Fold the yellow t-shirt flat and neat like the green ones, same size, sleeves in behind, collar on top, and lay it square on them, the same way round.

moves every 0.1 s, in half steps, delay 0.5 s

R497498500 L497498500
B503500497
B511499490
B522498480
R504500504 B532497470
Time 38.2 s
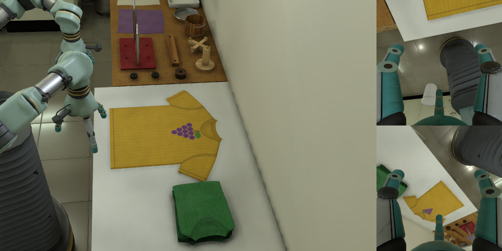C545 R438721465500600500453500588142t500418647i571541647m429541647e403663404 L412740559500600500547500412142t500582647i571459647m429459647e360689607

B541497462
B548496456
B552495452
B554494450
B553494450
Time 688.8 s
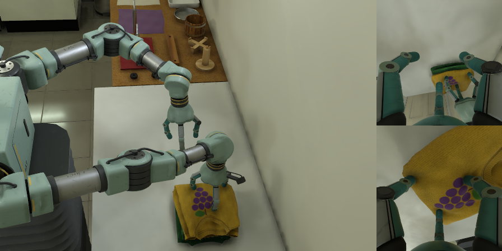C545 R538781456500600500422500437104t500439646i552530647m449530647e478708420 L513762499512597481586500551090t500553647i545474647m454474646e447694547

R489496494
R490490495e505494490
R492482494e509488481
R490476493m499500501e518484475
R490468493t500501501
R490468493m500500501
R490470493m501500500
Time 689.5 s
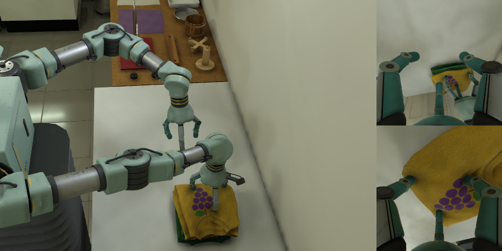C545 R538781456500600500422500437104t500440646i552530647m448530646e477708420 L513762499512597481586500551090t500553647i545474647m454474646e447694547

R492472494t500500499
R490472493t500499499
R492470491
R493476490
R493486493
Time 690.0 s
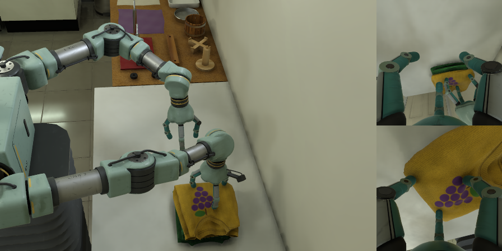C545 R538776456500600500422500437104t500441647i551530647m447530647e481703414 L513762499512597481586500551090t500553647i545474647m454474646e447694547

hold
hold
hold
hold
hold
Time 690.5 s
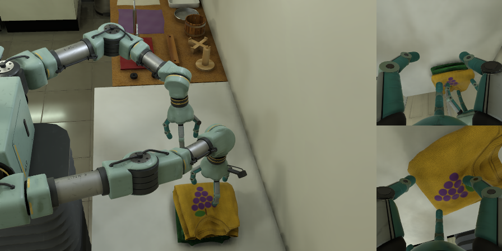C545 R538771455500600500422500437104t500440646i551530647m448530647e483700411 L513762499512597481586500551090t500553647i545474647m454474646e447694547

R492496494
hold
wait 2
R495500483
R498504469
R501506453
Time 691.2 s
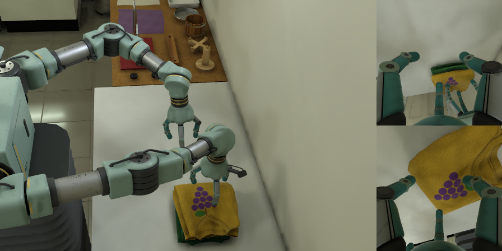C545 R538771455500600500422500437104t500440646i551530647m448530647e483699410 L513762499512597481586500551090t500553647i545474647m454474646e447694547

R502506449
R502506452
R502506460
R500508473
R498510486
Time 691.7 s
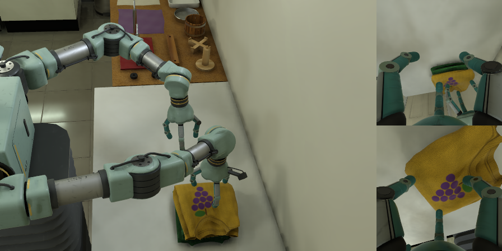C545 R538772451500600500422500437104t500440646i551530647m448530647e485699405 L513762499512597481586500551090t500553647i545474647m454474646e447694547

R496514493
R494516497
R494520497
R494520497
R494520497
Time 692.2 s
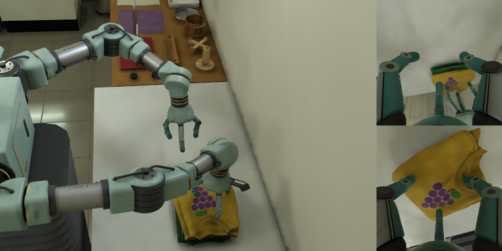C545 R540774444500600500422500437104t500440646i551530647m448530647e487699398 L513762499512597481586500550090t500553647i545474647m454474646e447694547

R496518496
R496516496
R494514497
R494508497
hold
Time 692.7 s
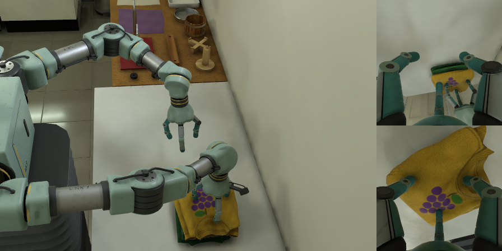C545 R540779444500600500422500437104t500440646i551530647m448530647e486703399 L513762499512597481586500551090t500553647i545474647m454474646e447694547

Rt500500501
hold
R494496497
R494488497m501499500
R493480495
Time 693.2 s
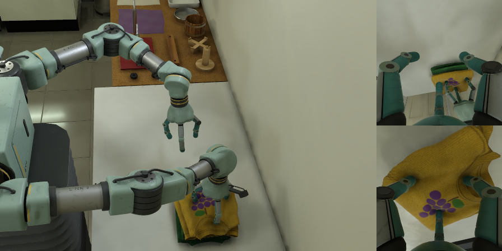C545 R540782444501600500422501437104t500440646i551530647m448530647e486705400 L513762499512597481586500551090t500553647i545474647m454474646e447694547

R493474495
R493470495
R494468497
R494470497t500500499
R494474497
R496482496
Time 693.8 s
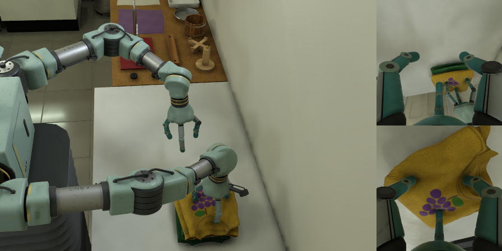C545 R540779444500600500422500437104t500440647i551530647m448530646e487703399 L513762499512597481586500550090t500553647i545474647m454474646e447694547

hold
hold
hold
hold
hold
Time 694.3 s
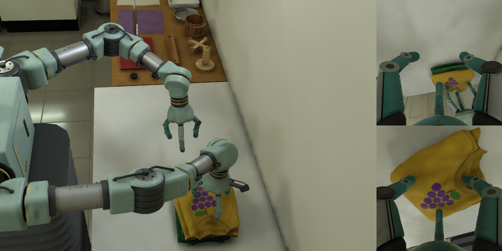C545 R539774444500600500422500437103t500440646i551530647m448530646e487699398 L513762499512597481586500551090t500553647i545474647m454474646e447694547

R496498498
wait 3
R498496483
R498496469
R502496452
R502498446
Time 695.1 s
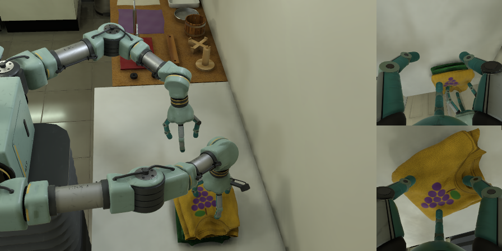C545 R540774444500600500422500437103t500440646i551530647m448530646e487699398 L513762499512597481586500551090t500553647i545474647m454474646e447694547

R504498442
R502498443
R502496446
R500498456
R500502473
R498508486
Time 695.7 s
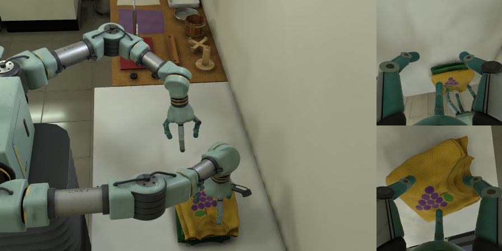C545 R541774436501600500422500437103t500440646i551530647m448530646e489698389 L513762499512597481586500551090t500553647i545474647m454474646e447694547

R496514496
R497516497
R496520498
R496520498
R496520498
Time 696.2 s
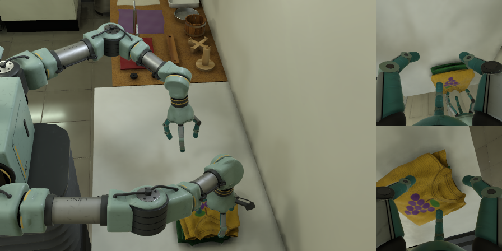C545 R542774427500600500422500437103t500440646i551530647m448530646e489697382 L513762499512597481586500551090t500553647i545474647m454474646e447694547

R496518498
R496516498
R496514498
hold
Rm499500500
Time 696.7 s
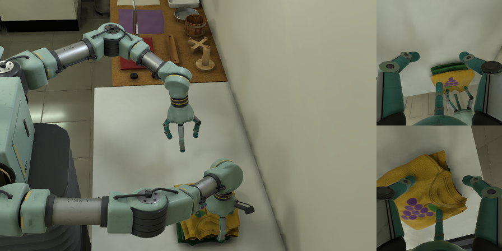C545 R542779427500600500422500437103t500440646i551530647m448530646e489701383 L513762499512597481586500551090t500553647i545474647m454474646e447694547

Rt500500501
hold
R496496498 L499498499
R496488498t500499500
R496480498m499500501
